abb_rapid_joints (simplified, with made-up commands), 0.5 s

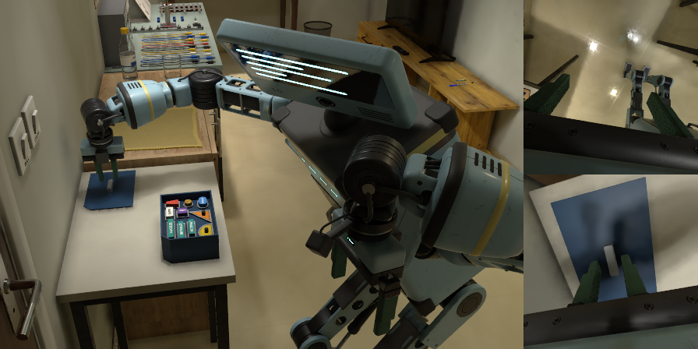R joints 120 62 -95 67 -95 87 -72, 558 -564 832, -3 -13 -99, -98 21 0, 30. L joints 47 116 19 128 132 -99 42, 297 361 1095, 0 0 -100, 0 -100 0, 110. Torso joints 344. Base. Camera 636 839 1641, -32 -80 -52, -93 37 0
T_ROB_R: MoveAbsJ [120.3,61.9,-95.3,66.8,-95.5,86.6,-72.4], v10, fine, tool0;
T_ROB_R: g_MoveTo 30.0;
T_ROB_L: MoveAbsJ [47.2,116.2,18.9,127.7,132.4,-99.4,42.2], v10, fine, tool0;
T_ROB_L: g_MoveTo 110.0;
Set_torso [343.7];
Set_base [0.0,0.0,0.0];

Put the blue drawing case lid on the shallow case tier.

T_ROB_R: MoveAbsJ [117.2,61.7,-95.5,66.8,-95.9,82.9,-71.6], v60, fine, tool0;
Set_base [0.1,0.0,0.0];
